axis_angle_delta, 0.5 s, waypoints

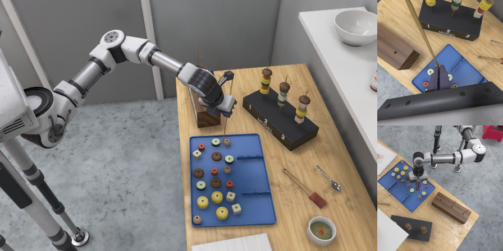R 791 -192 188, 46 4 -89, 40 -90 16, 2. Base. Camera 277 -837 1044, 33 58 -74, 84 -54 -5

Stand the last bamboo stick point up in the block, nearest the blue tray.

position: 0.4 8.5 5.3; rotation: 0.51 -0.77 -0.39 33.1; gripper: 0.3
base: 0.0 0.0 0.0
